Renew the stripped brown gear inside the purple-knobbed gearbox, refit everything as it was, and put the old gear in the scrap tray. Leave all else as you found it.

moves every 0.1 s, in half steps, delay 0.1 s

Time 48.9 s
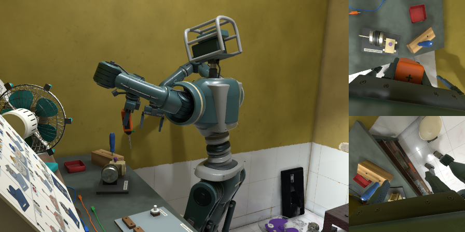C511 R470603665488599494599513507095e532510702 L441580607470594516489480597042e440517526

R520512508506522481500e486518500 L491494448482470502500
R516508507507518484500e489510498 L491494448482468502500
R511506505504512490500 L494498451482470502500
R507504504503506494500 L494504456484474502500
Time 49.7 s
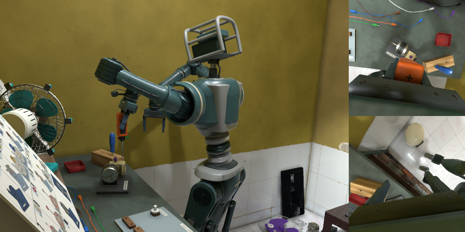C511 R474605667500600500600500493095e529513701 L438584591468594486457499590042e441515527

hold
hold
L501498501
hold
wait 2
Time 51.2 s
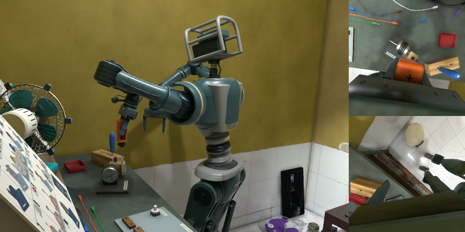C511 R475605667499600500600501493095e529512701 L438589590467593485456499590042e439517529

hold
L499522499
hold
hold
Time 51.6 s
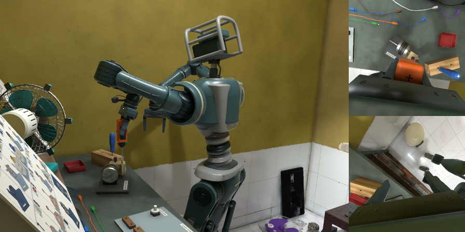C511 R475605667499600500600501493095e529513701 L438589591468593485456500590042e439517529

hold
hold
hold
L496522499
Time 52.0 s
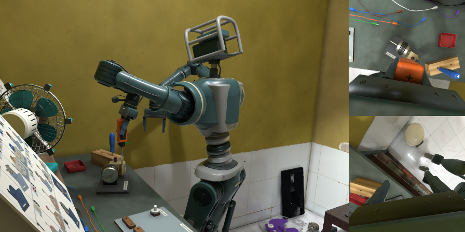C511 R475605667499600500600501493095e529513701 L438589591467593484456500590042e439517529

hold
hold
hold
hold
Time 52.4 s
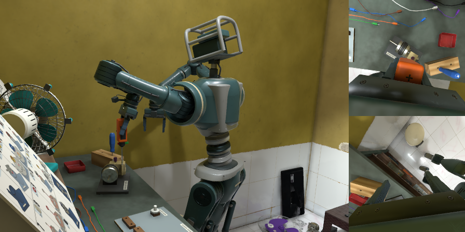C511 R475605667499600500600501493095e529513701 L438589591468593484456500590042e439517529

hold
hold
L497524497
hold
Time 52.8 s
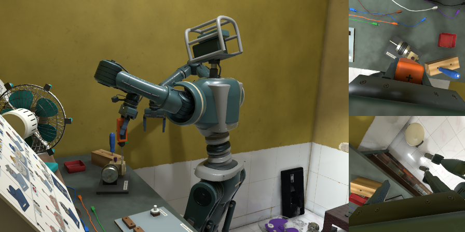C511 R475605667499600500600501493095e529513701 L438589591468593484456500590042e439517529

L497524497
hold
hold
L496524499
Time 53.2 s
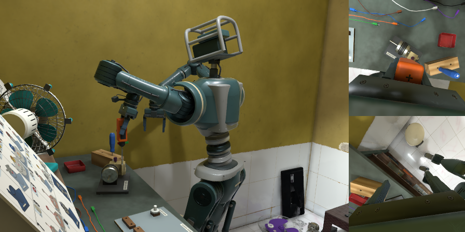C511 R475605667499600500600501493095e529513701 L438589591468593484456500590042e439517529

L497524497
L497524497
hold
hold
